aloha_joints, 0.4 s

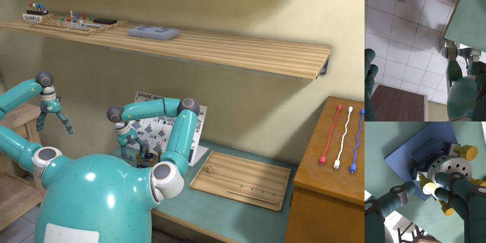R joints 139 39 -77 117 -71 102 -26, 357 -20 981, 17 -26 -95, 66 -68 31, 25, tips 0 -22 146, 12 21 147, -12 20 147. L joints 124 109 -53 122 -51 115 -37, 320 341 1094, 0 0 -100, 0 -100 0, 126, tips 0 75 145, 12 -74 147, -12 -74 147. Torso joints 377. Camera -834 -500 1815, 86 20 -46, 22 -98 0
[2.167, 1.901, -0.932, 2.121, -0.894, 2.012, -0.650, 1.00, 0.000, 0.075, 0.145, 0.012, -0.074, 0.147, -0.012, -0.074, 0.147, 2.424, 0.675, -1.341, 2.038, -1.233, 1.773, -0.456, 0.20, 0.000, -0.022, 0.146, 0.012, 0.021, 0.147, -0.012, 0.020, 0.147, 0.377]

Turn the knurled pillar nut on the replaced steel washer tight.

[2.167, 1.903, -0.933, 2.122, -0.894, 2.011, -0.652, 1.00, 0.000, 0.075, 0.145, 0.012, -0.074, 0.147, -0.012, -0.074, 0.147, 2.410, 0.679, -1.326, 2.047, -1.237, 1.780, -1.413, 0.08, 0.000, -0.013, 0.146, 0.012, 0.013, 0.147, -0.012, 0.016, 0.147, 0.377]
